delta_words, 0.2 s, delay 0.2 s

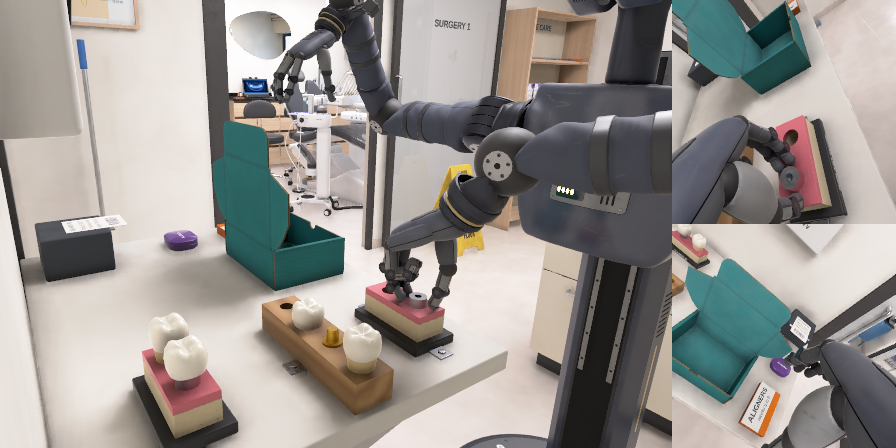R -55 42 1015, 0 100 0, -79 0 -61, 96, tips 15 -12 123, 21 106 124, 4 106 125, -13 107 122, -28 104 102. L 117 279 584, 0 100 0, 77 0 -64, 30, tips 15 -24 124, 24 -69 125, 7 -69 126, -10 -41 65, -21 -39 59. Camera 346, 1 30 95, 100 -2 0

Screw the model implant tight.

R right 0 tipaway 0 L away 1 ccw 34t500500499m500500500r500500501l500500500
